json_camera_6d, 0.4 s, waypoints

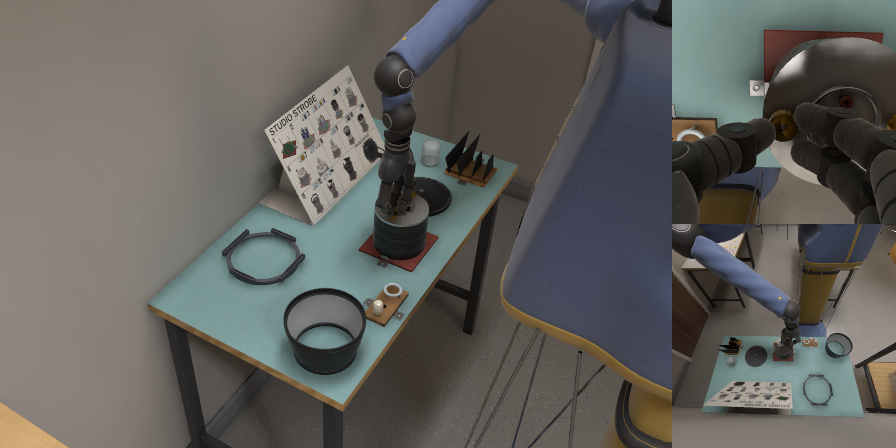R 143 -43 1819, 0 77 64, 56 -53 63, 12, tips 0 -18 177, 15 17 178, -15 16 178. Base. Camera 2070, 0 -76 -65
{"arm": {"position": [0.143, -0.043, 1.819], "rotation": [-0.829, -0.360, 0.428, 0.559, -0.534, 0.635], "gripper": 0.012, "thumb": [0.000, -0.018, 0.177], "index": [0.015, 0.017, 0.178], "middle": [-0.015, 0.016, 0.178]}, "base": [0.000, 0.000, 0.000]}

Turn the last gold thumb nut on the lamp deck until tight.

{"arm": {"position": [0.144, -0.043, 1.818], "rotation": [-0.985, 0.114, -0.129, -0.173, -0.634, 0.754], "gripper": 0.013, "thumb": [0.000, -0.018, 0.177], "index": [0.015, 0.017, 0.178], "middle": [-0.015, 0.017, 0.178]}, "base": [0.000, 0.000, 0.000]}
